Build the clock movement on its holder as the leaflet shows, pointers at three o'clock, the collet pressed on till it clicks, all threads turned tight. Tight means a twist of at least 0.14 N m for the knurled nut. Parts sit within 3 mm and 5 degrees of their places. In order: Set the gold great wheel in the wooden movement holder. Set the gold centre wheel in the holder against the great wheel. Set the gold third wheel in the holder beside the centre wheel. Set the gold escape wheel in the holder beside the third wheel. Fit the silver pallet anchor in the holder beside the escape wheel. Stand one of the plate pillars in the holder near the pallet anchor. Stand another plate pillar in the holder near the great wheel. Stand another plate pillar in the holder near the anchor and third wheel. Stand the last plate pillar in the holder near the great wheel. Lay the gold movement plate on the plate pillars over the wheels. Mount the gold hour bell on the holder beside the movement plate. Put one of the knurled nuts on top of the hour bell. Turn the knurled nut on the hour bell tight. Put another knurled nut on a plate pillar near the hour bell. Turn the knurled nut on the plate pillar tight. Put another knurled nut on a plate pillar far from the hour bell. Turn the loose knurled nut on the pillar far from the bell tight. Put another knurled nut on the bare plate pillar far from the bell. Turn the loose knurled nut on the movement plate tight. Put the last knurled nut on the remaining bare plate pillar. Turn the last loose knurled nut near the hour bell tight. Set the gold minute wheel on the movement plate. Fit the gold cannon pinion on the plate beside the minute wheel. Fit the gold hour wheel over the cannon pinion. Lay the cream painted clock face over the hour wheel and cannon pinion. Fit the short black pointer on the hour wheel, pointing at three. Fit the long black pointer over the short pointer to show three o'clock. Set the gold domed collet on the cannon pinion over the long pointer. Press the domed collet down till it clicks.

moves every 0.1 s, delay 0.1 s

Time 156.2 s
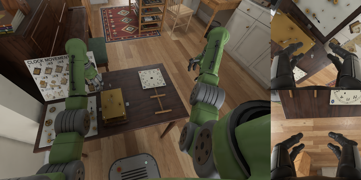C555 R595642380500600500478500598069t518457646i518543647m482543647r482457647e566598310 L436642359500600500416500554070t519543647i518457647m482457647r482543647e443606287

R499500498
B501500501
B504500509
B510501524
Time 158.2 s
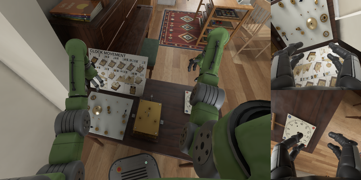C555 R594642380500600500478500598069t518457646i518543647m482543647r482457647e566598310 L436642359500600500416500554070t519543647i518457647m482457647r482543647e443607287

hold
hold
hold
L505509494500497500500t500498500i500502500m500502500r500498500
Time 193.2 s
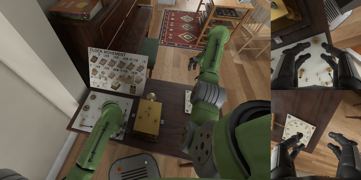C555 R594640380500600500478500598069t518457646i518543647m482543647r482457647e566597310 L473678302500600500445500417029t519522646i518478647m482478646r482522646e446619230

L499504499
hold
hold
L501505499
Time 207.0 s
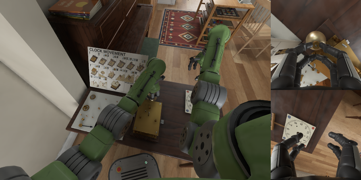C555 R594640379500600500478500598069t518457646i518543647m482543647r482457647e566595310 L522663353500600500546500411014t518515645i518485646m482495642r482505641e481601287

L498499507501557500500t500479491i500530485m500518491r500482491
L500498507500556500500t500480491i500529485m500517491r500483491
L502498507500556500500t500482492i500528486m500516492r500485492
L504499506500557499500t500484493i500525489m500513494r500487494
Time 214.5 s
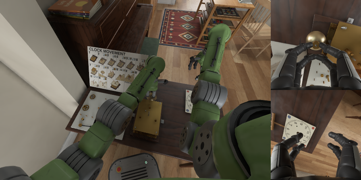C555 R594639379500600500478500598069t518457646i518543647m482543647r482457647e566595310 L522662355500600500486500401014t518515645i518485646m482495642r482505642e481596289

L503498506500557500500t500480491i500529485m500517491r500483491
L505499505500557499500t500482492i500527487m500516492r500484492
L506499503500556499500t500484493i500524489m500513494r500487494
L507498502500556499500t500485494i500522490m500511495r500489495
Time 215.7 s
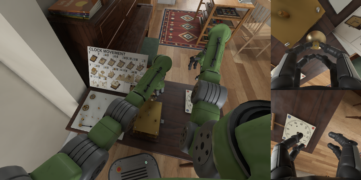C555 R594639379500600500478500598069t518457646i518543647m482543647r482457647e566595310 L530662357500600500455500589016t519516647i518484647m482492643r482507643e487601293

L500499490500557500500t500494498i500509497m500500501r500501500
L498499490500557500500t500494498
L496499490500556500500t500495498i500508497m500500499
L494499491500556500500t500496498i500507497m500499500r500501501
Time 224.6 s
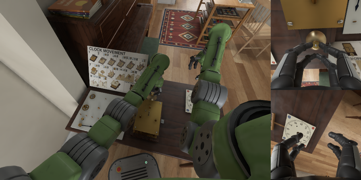C555 R594638379500600500478500598069t518457646i518543647m482543647r482457647e566594310 L528661359500600500407500536013t519514645i518485645m482496646r482505646e486602294

L504499494500542500500
L503499494500539500500
L502499495500524500500
L500499497500509500500
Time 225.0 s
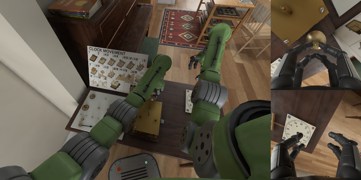C555 R594638379500600500478500598069t518457646i518543647m482543647r482457647e566594310 L530661357500600500441500581013t519514645i518485645m482496646r482505646e487604293

hold
hold
L500499497501507500500
L500499496501514500500
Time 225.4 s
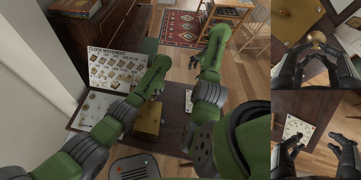C555 R594638379500600500478500598069t518457646i518543647m482543647r482457647e566594310 L530661357500600500445500584013t519514645i518485645m482496646r482505646e487604293

L500499496500517500500
L500499496500517500500
L500499495500517500500
L500499495500517500500
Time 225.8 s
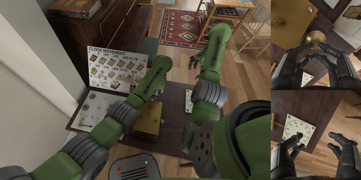C555 R594638379500600500478500598069t518457646i518543647m482543647r482457647e566594310 L530661356500600500467500595013t520514645i518485645m482496646r482505646e487605292

L499499495500518500500t498470482i501544469
L499499496500517500500i501544469
L499499497500510500500i501544469
Li501544469
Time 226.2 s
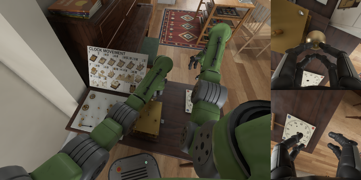C555 R594638379500600500478500598069t518457646i518543647m482543647r482457647e566594310 L530661355500600500491500600013t519514645i518485645m482496646r482505646e487606291

L499499498i501544469
Li501544469
Li501544469
Li501544469
Li501544469
Li501544469
Li502544469
L499499498500502500500i502544469
L499499497500507500500i502544469
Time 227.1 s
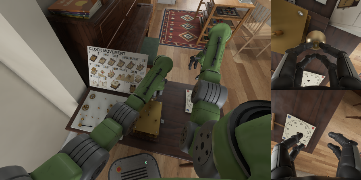C555 R594638379500600500478500598069t518457646i518543647m482543647r482457647e566594310 L530661355500600500491500600013t519514645i518485645m482496646r482505646e487606291

L499499496500513500500i502544469
L499499496500517500500i502544469
L499499495500517500500i502544469
L499499496501511500500i502544469
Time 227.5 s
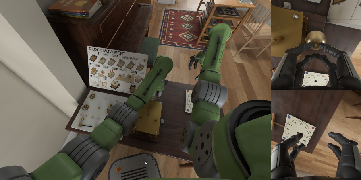C555 R594638379500600500478500598069t518457646i518543647m482543647r482457647e566594310 L530661354499600500510500600014t519514645i518485645m482496646r482505646e487607291

Li502544469
L499499498i502544469
Li502544469
Lt499475487i502537478m500538472r500462473
L499498498t500490496i501516494m500516492r500484492
Lt500501500i500500501m500500501r500500501
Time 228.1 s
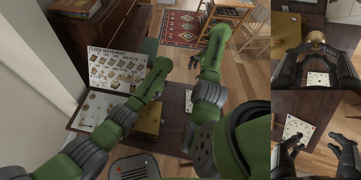C555 R594638379500600500478500598069t518457646i518543647m482543647r482457647e566594310 L530661354499600500515500599014t519515645i518485645m482496646r482505646e487608290

Li500499500m500499500r500501500
Lt499501499i500499499m500499499r500501499
Lt499501500i500498500m500499499r500501499
Lt500504500i500495500m500495499r500505499
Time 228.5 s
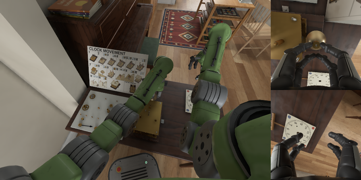C555 R594638379500600500478500598069t518457646i518543647m482543647r482457647e566594310 L530661354499600500516500599020t519518645i518483646m482493647r482508647e487608290

Lt500509501i500492500m500487500r500513500
L499497499t500507501i500494500m500486500r500513500
L499492499t499503500i500498500m500489500
L499485499t499498500i500501500r500505500
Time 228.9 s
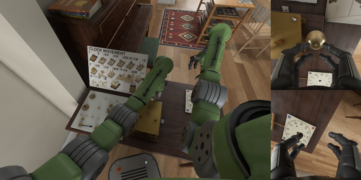C555 R594638379500600500478500598069t518457646i518543647m482543647r482457647e566594310 L530660354499600500516500599034t519526646i518476646m482481646r482519646e487608290

L499481498t500497500
L498480497
L487488490499494500500
L474498482499487500500
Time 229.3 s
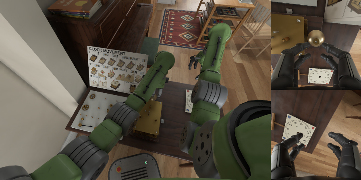C555 R594638379500600500478500598069t518457646i518543647m482543647r482457647e566594310 L530653354500600501515499599030t519523646i518477646m482478646r482523646e487605291

L464503476500482500500
L458502472500479500500
L456502470499478500500
L456502470499478500500
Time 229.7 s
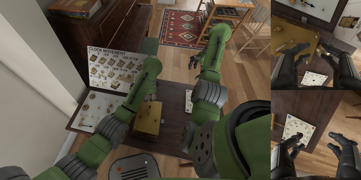C555 R594638379500600500478500598069t518457646i518543647m482543647r482457647e566594310 L514653343500600501488499599030t519523646i518477646m482478646r482523646e477613281

L456505470499478501500
L456508471498478501500
L455512471498479501500
L455514471499479501500
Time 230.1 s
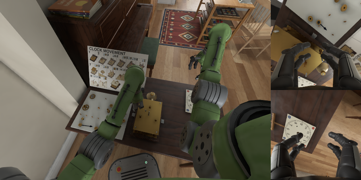C555 R594638380500600500478500598069t518457646i518543647m482543647r482457647e566594310 L496656331501600501457499590030t519523646i518477646m482478646r482523646e464618267

L456518471499479501500
L457520471499478500500
Re500501501 L457522471499478500500e480501462
L457522471499479501500
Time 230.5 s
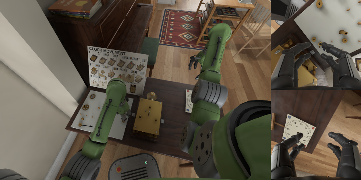C555 R594638380500600500478500598069t518457646i518543647m482543647r482457647e566595310 L478664319501600501430500572030t519523646i518477646m482478646r482523646e454623251

L458522472499479501500
L459522472499480501500
L465518476500483501500
L473514481500487500500
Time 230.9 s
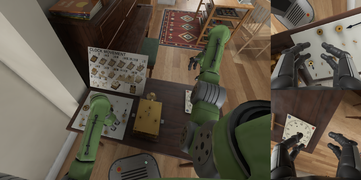C555 R594640380500600500478500598069t518457646i518543647m482543647r482457647e566596311 L460675308500600500412500548030t519523646i518477646m482478646r482523646e448626235

L485512489500493500500
L494512496
L499507499
L500502499
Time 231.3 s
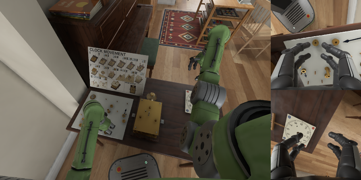C555 R594640380500600500478500598069t518457646i518543647m482543647r482457647e566596311 L454680304500600500408500540030t519523646i518477646m482478646r482523646e447628228

hold
hold
L500505500500498500500
L500510500500497500500
L500511500
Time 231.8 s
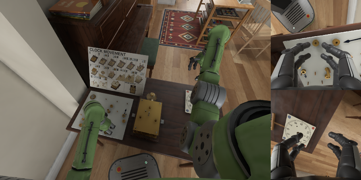C555 R594640380500600500478500598069t518457646i518543647m482543647r482457647e566596311 L455681304500600500408500539030t519523646i518477646m482478646r482523646e447628228

L500509499
L500505499
hold
hold
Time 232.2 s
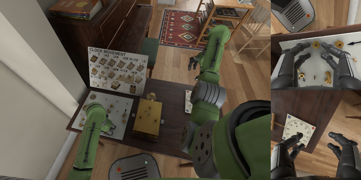C555 R594640380500600500478500598069t518457646i518543647m482543647r482457647e566596310 L455685304500600500407500537030t519523646i518477646m482478646r482523646e447629228

Lt500498500i500501500m500502500r500498500
Lt500496500i500504500m500504500r500496500
Lm500504500r500496500
Lt500496500i500504500m500504500r500496500
Lt500496500i500504500m500504500r500496500
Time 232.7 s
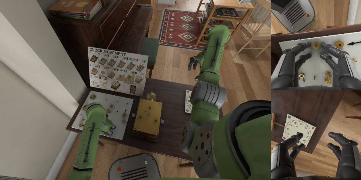C555 R594640380500600500478500598069t518457646i518543647m482543647r482457647e566596311 L455685304500600500407500537023t519519646i518480646m482481646r482520646e447629228

hold
Lt500492497i500512496m500513495r500487495
Lt500480490i500529485m500529485r500471485
L499498500t500473485i500538477m500535478r500465478
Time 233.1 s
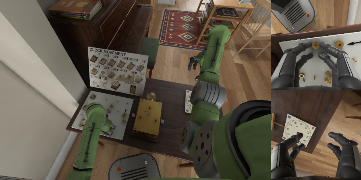C555 R594640380500600500478500598069t518457646i518543647m482543647r482457647e566596311 L455685304500600500407500537018t519516646i518483646m482487645r482513645e447629228

L499491500t500477488i500532482m500522487r500478487
L499483499t499478490i500531485m500520489r500480489
L500479498t499480491i500528487m500518491r500482491
L501478500500498500500t500482492i500526488m500516492r500484492
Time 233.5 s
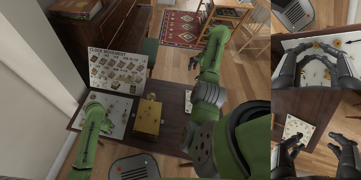C555 R594640380500600500478500598069t518457646i518543647m482543647r482457647e566596310 L455681305500600500407500537014t519515645i518484645m482495642r482505642e447628228

L510480505500490500500t500484493i500525489m500514493r500486493
L521484511499481500500t500486495i500522491m500511495r500489495
L530484515499473500500t500488495i500519492m500508496r500491496
L534483518500469500500t500489496i500516494m500506497r500493497
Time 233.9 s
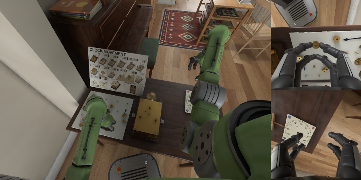C555 R594640380500600500478500598069t518457646i518543647m482543647r482457647e566596311 L460673307500600500403500523015t519515646i518484646m482495642r482506643e448624232

L535482518501468500500t500491497i500513496m500503499r500497499e508491527
L535481516501467499500t500493498i500510497m500501500r500499500e511496528
L535481516500467499500t500494498i500508498m500499501r500501501e513494528
Re500500501 L535481516500467499500t500496498i500506498m500497501r500503501e515490528
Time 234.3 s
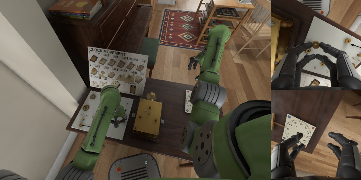C555 R594639380500600500478500598069t518457646i518543647m482543647r482457647e566596310 L475665315499600500403499476016t519516647i518484646m482493643r482506643e451619243

L535481515500467499500t500497498i500504498m500496501r500504501
L536481514501467499500t500498499m500496501r500505501e517487525
L535482513501468499500t500497499i500504499r500503501
L534483512500469499500t500494498i500509497m500503499r500497499
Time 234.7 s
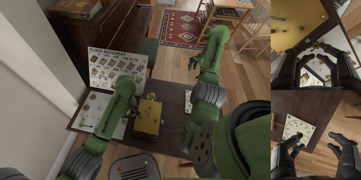C555 R594639380500600500478500598069t518457646i518543647m482543647r482457647e566597310 L490657322499600499426499433017t519516646i518483646m482490645r482510645e458614255

Re500496500 L535483513500468499500t500489496i500515495m500510496r500489496e520485523
L537484513501467499500t500486494i500520491m500514493r500485493
L538489512501468500500t500488495i500517493m500509496r500491496
L537496511501469500500t500490497i500514495m500505498r500495498
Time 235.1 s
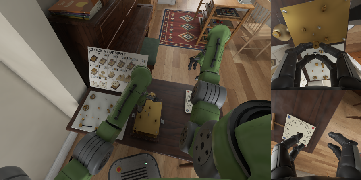C555 R594639380500600500478500598069t518457646i518543647m482543647r482457647e566596310 L506650328500600499465499406015t519515646i518484646m482494643r482506643e467606265

L538504512501468499500t500491497i500512496m500503499r500497499
L537510512501469499500t500492498i500510497m500502500r500499500
L531509509501474499500t500494498i500508498m500499501r500501501
L522506506502481499500t500496498i500507498m500498501r500503501e515500510
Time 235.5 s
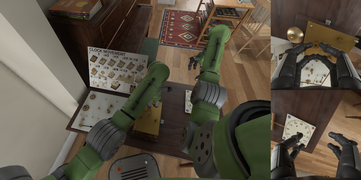C555 R594639380500600500478500598069t518457646i518543647m482543647r482457647e566596310 L523652334499600499511499401016t519515646i518484646m482493643r482506643e477600273

L512509503502490499500t500497499i500505498m500497501r500504501
L503514500501497499500i500504498m500496501r500504501
L499509499t500498499i500504499m500496501r500503501
Li500503499m500497501r500503501
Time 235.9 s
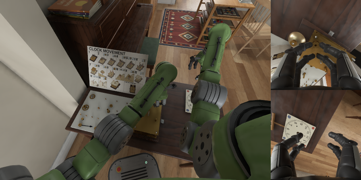C555 R594638379500600500478500598069t518457646i518543647m482543647r482457647e566595310 L529655336499600499529500404017t519516647i518483646m482490645r482510645e481599276

hold
L499500499t500495499i500507498m500502500r500498500
Lt500492497i500512496m500507497r500492497
Lt500491497i500513495m500508497r500491496
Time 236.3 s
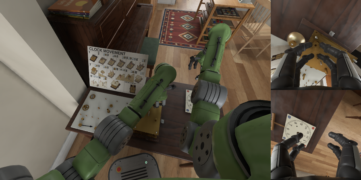C555 R594638380500600500478500598069t518457646i518543647m482543647r482457647e566595310 L529656336500600500529500404017t519516646i518483647m482488645r482512646e481600276

Lt500493498i500510497m500503499r500497499
Lt500495499i500507498m500499501r500502501
L499500499t500496498i500505498m500497501r500504501
Lt500497498i500505498m500496501r500504501
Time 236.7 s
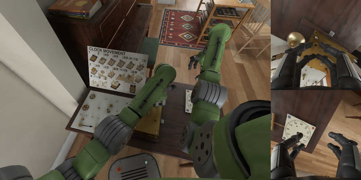C555 R594638380500600500478500598069t518457646i518543647m482543647r482457647e566595310 L529656336500600500529500404016t519516647i518483647m482493644r482507644e481600276

Lt500498499i500504499m500496501r500504501
Li500503499m500497501r500503501
L503499499t500494498i500508497m500503499r500497499
L509499501t500492498i500512496m500507498r500493498
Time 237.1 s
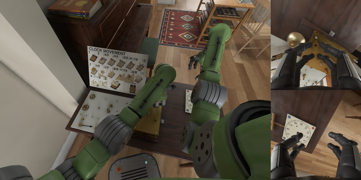C555 R594638380500600500478500598069t518457646i518543647m482543647r482457647e566595310 L529656336500600500529500404018t519516647i518483647m482488645r482512645e481600276

L511500501
Lt500494498i500509497m500502499r500498499
L501500499t500495498i500507498m500498501r500502501
L498501499t500496498i500505498m500497501r500503501
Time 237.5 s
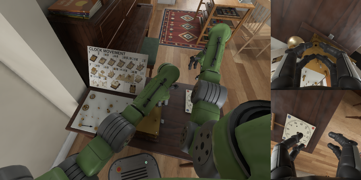C555 R594638380500600500478500598069t518457646i518543647m482543647r482457647e566595310 L533656337500600500529500404016t519516647i518484646m482493644r482507644e483599277

L498501499t500497499i500504499m500496502r500504502
L499502499i500503499m500496501
L500502499t500498499r500503501
L499503498i500503499m500498500
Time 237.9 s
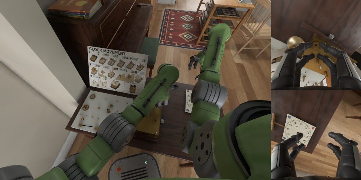C555 R594638380500600500478500598069t518457646i518543647m482543647r482457647e566595310 L533657337500600500529500404017t519516647i518483647m482489645r482511646e483600277

L499502498r500502500
Lm500498500
L499499499t500496499i500506498m500502500r500498499
Lt500493498i500509497m500506498r500494498
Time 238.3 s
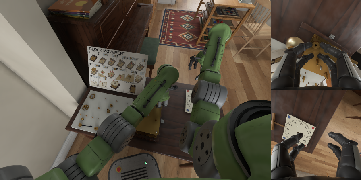C555 R594638380500600500478500598069t518457646i518543647m482543647r482457647e566595310 L533658337500600500529500404018t519516647i518483647m482487645r482513646e483600277

Lt500491497i500512496m500509497r500492497
L499501499t500493497i500510496m500505498r500495498
L499504499t500495498i500508497m500499500r500501500
L499505499t500497499i500506498m500497501r500503501
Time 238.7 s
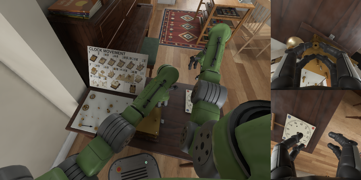C555 R594638380500600500478500598069t518457646i518543647m482543647r482457647e566595310 L533659337500600500529500404016t519515646i518483646m482493644r482507644e483600277

L499504498i500505499m500496502r500504502
L499502500500512499500t499497499i500503499
L498502504500534500500t499498499m500497501r500503501
L499501506500549500500i500503499
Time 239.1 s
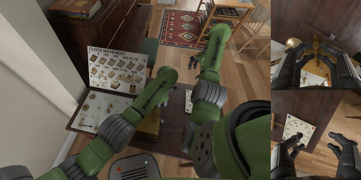C555 R594638380500600500478500598069t518457646i518543647m482543647r482457647e566595310 L533660337500600500522500402017t519516647i518483646m482490645r482511645e483601277

L501500507500554500500t500498500m500498501
L502500507500555500500t500497500i500505499m500501500r500499500
L504499506501555500500t500494498i500508497m500504498r500495498
L505499504501554500500t500495498i500507498m500503499r500497499
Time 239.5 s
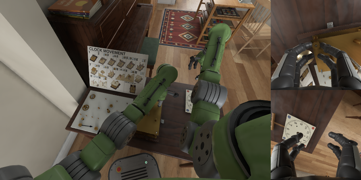C555 R594638380500600500478500598069t518457646i518543647m482543647r482457647e566595310 L533661340500600499448499415018t518516647i518483646m482488646r482512646e485603280

L506499503500554500500i500505499m500501500r500499500
L507499502500555500500t500497499i500504499m500498501r500502501
L508499500500555499500t500498499i500504499m500497501r500503501
L508499498500555499500i500503499
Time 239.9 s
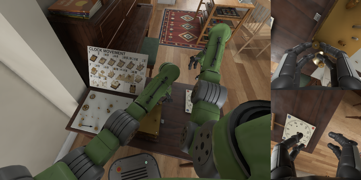C555 R594638380500600500478500598069t518457646i518543647m482543647r482457647e566595310 L536661342500600500402499479017t518516647i518483647m482490645r482510645e487604283

L507499497501554500500
L506499495501554500500m500498500r500502500
L505499494500555500500i499504499m500500499r500501500
L505499493500555500500t500496499i499506498m500502499r500498499
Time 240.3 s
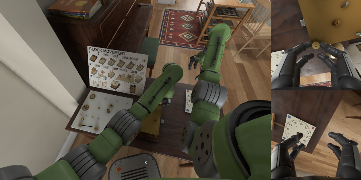C555 R594638379500600500478500598069t518457646i518543647m482543647r482457647e566595310 L539661342500600500418500557018t518517647i518483647m482487646r482513646e489606283

L504499492500554500500t500493498i499510497m500506498r500494498
L501499491500554500500t500491497i499513495m500509497r500491497
L500499490500555500500t500492497i499512496m500506498r500494498
L498499490500555500500t500495498i499509497m500501500r500499500
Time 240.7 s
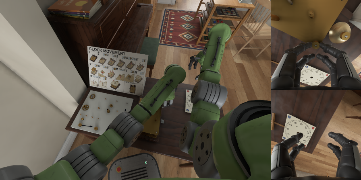C555 R594638380500600500478500598069t518457646i518543647m482543647r482457647e566595310 L541661339500600500486500599016t519515647i518483646m482492644r482508644e490609282

L497499491500554500500t500496499i499507498m500497501r500502501
L495499491500554500500t500497499i499505498m500496501r500504501
L494499492500555500500t500497499i499505498m500496501r500504501
L493500494500555500500t500498499i499504499m500497501r500504501
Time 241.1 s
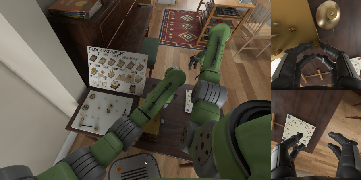C555 R594638380500600500478500598069t518457646i518543647m482543647r482457647e566595310 L540661335500600500562500578017t519516647i518483647m482491644r482509644e489613279

L492499495500555500500i499503499m500497501
L493499497500542500500i499503499r500502501
L496500498500521500500i499504499m500499501
Lt500496499i499507498m500502500r500498500
